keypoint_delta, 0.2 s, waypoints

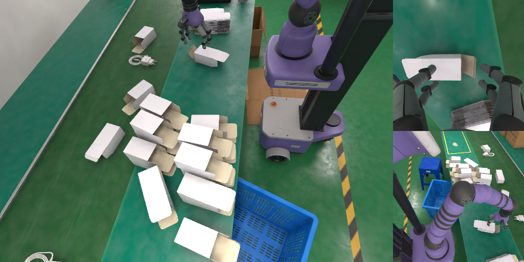R -75 608 870, 4 100 -2, -85 4 53, 84, tips 18 -50 147, 18 50 147, -18 50 147, -18 -50 147. Camera 1453, -10 84 54, 99 12 0

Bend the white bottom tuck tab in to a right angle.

R499515502508498495501502500t500500500i500500500m500500500r500500500
